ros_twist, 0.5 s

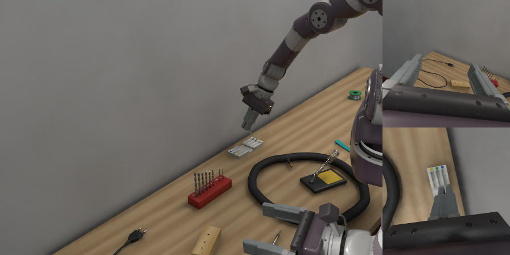R 559 -267 102, 34 25 -91, 92 -30 26, 2. L 247 367 251, 100 5 -7, 5 -100 7, 94. Camera 13 945 796, 48 -75 -46, -86 -51 -7

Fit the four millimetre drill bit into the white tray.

right_twist: {linear: {x: 0.010, y: 0.005, z: -0.048}, angular: {x: 0.00, y: 0.00, z: 0.02}}
right_gripper: {position: 0.000}
left_twist: {linear: {x: 0.000, y: 0.000, z: 0.000}, angular: {x: 0.00, y: 0.00, z: 0.00}}
left_gripper: {position: 0.094}
